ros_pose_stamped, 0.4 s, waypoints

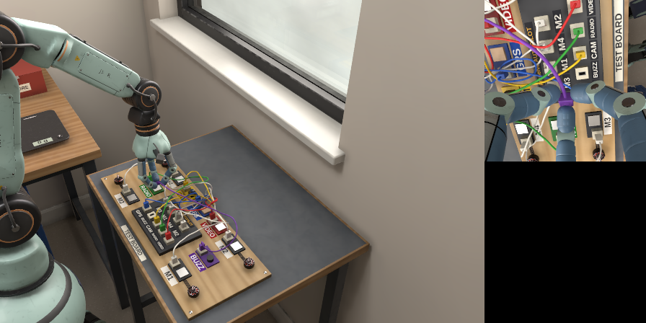R 309 -105 156, -5 -12 -99, -51 86 -8, 13, tips 0 -14 146, 13 7 146, -12 8 145. Base. Camera -310 -828 934, 64 46 -61, 59 -81 0
pose: {position: {x: 0.3087, y: -0.1054, z: 0.1561}, orientation: {x: 0.264, y: -0.963, z: 0.050, w: 0.040}}
gripper: {position: 0.0128}
thumb: {thumb_x: 0.0000, thumb_y: -0.0140, thumb_z: 0.1457}
index: {index_x: 0.0129, index_y: 0.0069, index_z: 0.1458}
middle: {middle_x: -0.0122, middle_y: 0.0081, middle_z: 0.1448}
base: {forward: 0.0000, left: 0.0000, turn_left: 0.000}

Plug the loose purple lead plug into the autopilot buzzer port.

pose: {position: {x: 0.2783, y: -0.0690, z: 0.1095}, orientation: {x: 0.331, y: -0.940, z: 0.068, w: 0.051}}
gripper: {position: 0.0004}
thumb: {thumb_x: 0.0010, thumb_y: -0.0041, thumb_z: 0.1408}
index: {index_x: 0.0020, index_y: -0.0041, index_z: 0.1386}
middle: {middle_x: -0.0072, middle_y: 0.0041, middle_z: 0.1418}
